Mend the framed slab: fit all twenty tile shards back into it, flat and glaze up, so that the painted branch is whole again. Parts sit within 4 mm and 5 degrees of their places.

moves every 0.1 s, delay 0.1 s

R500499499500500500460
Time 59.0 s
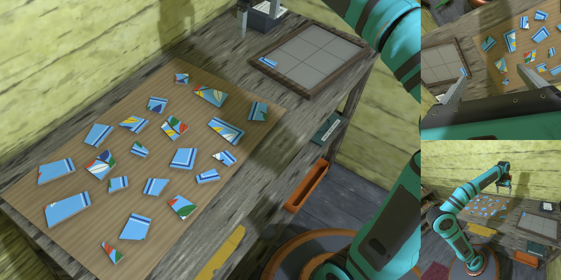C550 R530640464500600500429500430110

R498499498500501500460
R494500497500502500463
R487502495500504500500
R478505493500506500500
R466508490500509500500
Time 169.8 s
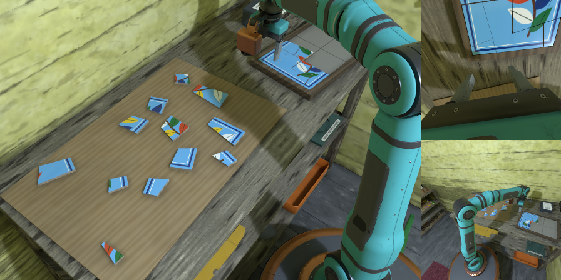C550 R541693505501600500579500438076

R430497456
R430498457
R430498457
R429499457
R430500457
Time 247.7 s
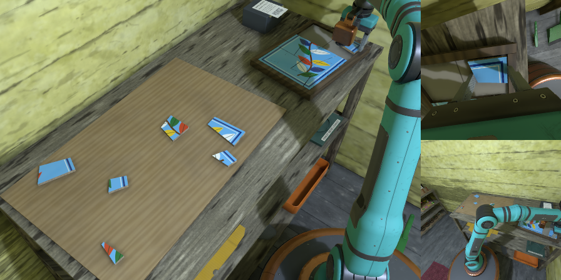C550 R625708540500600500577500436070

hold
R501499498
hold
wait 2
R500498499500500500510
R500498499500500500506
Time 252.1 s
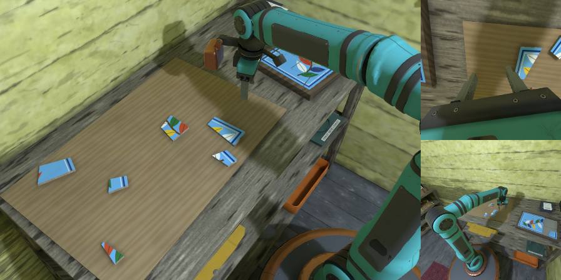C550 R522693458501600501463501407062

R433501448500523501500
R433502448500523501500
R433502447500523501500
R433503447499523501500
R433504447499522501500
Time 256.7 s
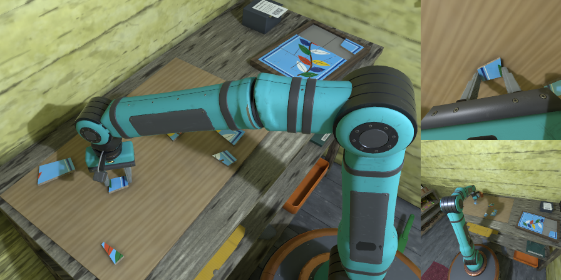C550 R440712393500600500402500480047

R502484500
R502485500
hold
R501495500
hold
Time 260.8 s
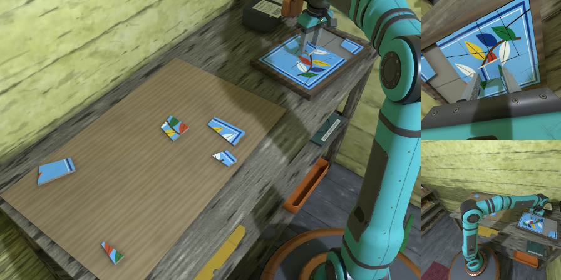C550 R585698525499600500418499442047

R560507554500495499500
R557508551500495500500
R550509544501496500500
R543510537501497500500
R533510528501497499500
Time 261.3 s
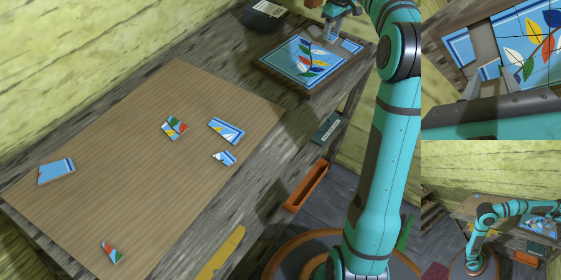C550 R608702546499600499422499437047

R523510520
R514508511
R506506505
hold
hold
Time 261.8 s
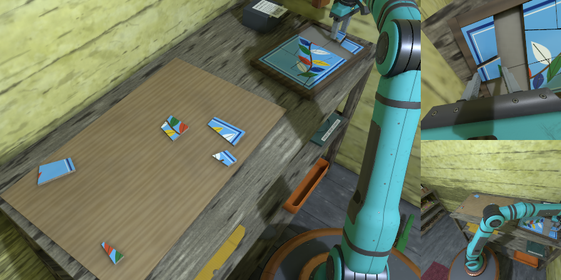C550 R616706553500600500424500435047

hold
R500499499
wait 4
R499498497
hold
hold
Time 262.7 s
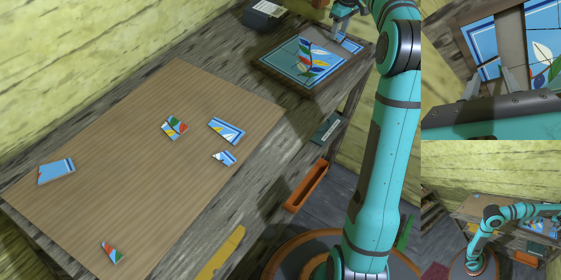C550 R616706553500600500424500435047

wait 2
R500500499
R500502499
R500504499
R500504499
R501504499
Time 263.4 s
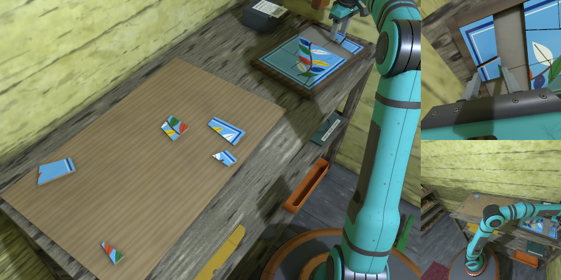C550 R616707553500600500424500435047

R502503499
R503502499
R503500499
hold
hold
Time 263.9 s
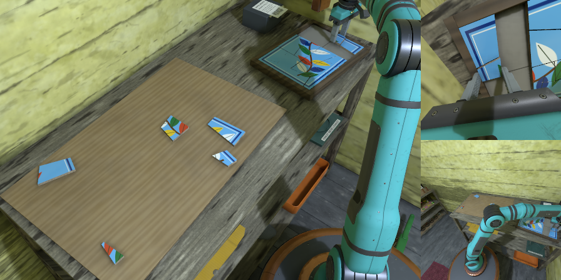C550 R616709553500600500424500435047

hold
R500499499500500500510
R500499499500500500506
R500498498
R500492498
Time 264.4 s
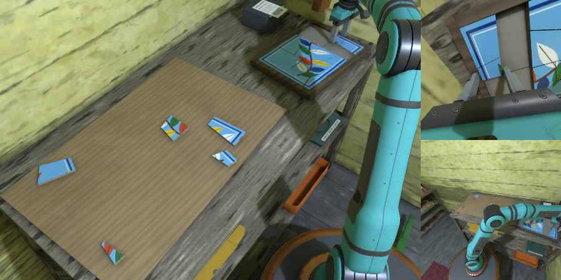C550 R617709553500600500424500435053

R500485498
R500481499
R500480499
R500485499
hold
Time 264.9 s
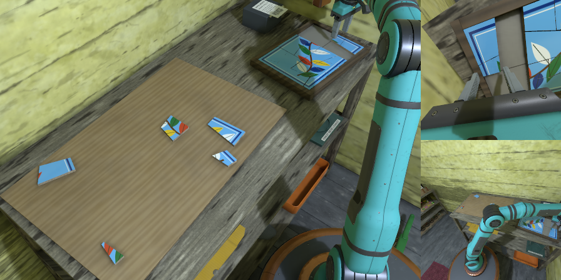C550 R617704553500600500424500435053

hold
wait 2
R497496497500499500514
R493494494
R485492489500497500500
R476491483500496500500
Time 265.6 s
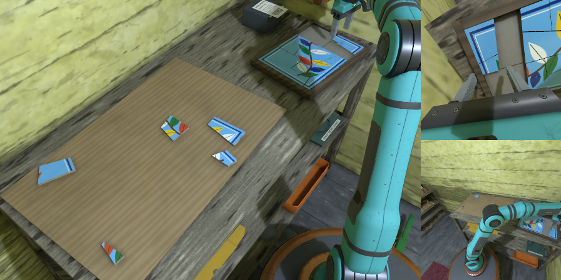C550 R615702552500600500424500435067

R464490475500494500500
R453490468500492500500
R444491461500490500500
R437492457500489501500
R434492454500489501500
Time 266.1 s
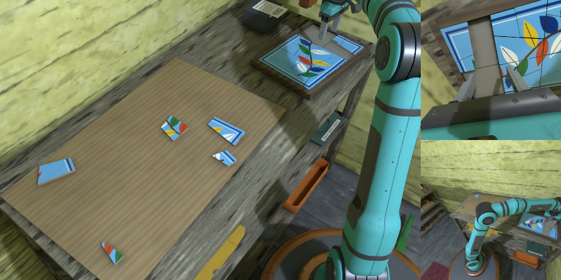C550 R601699542501600500430500428067

R432493453500489501500
R431493452500488500500
R431494452500488500500
R430495452500488501500
R430496452500488501500
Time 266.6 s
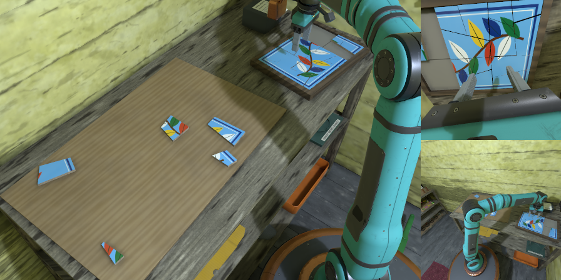C550 R573697523501600500443501418067

R430496452500488501500
R430495452500488501500
R430496452500488501500
R430496452500488501500
R430497452499488500500
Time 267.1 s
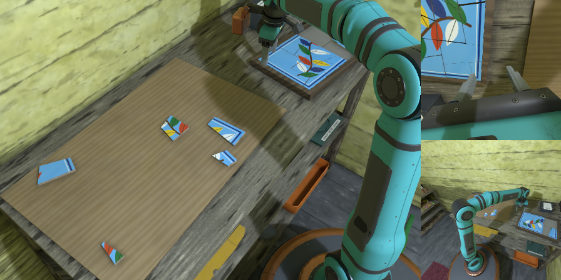C550 R544695504500600501459501409067

R430497452499489500500
R430497452499489501500
R430498452500488501500
R430498452500488501500
R430498452500488501500
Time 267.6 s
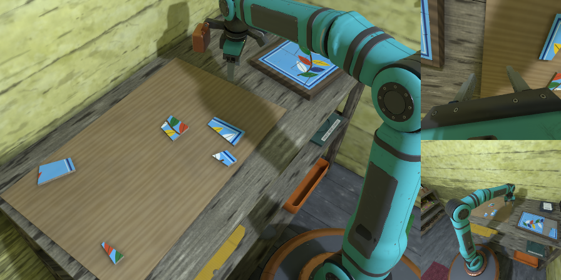C550 R515695484501600500475500403067

R430499452499488501500
R430499453499488501500
R430500453499488500500
R430500453500488500500
R429500452500488501500
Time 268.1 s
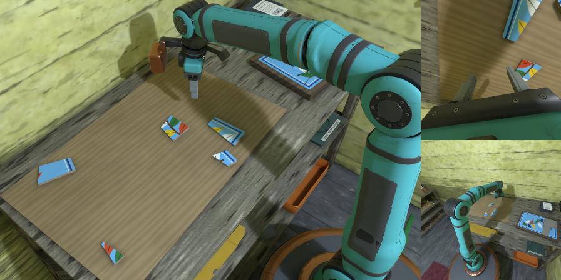C550 R486695464501600500492500400067

R429500452500488501500
R430501453499489501500
R430501453499489501500
R430502453499488501500
R430502453500488501500
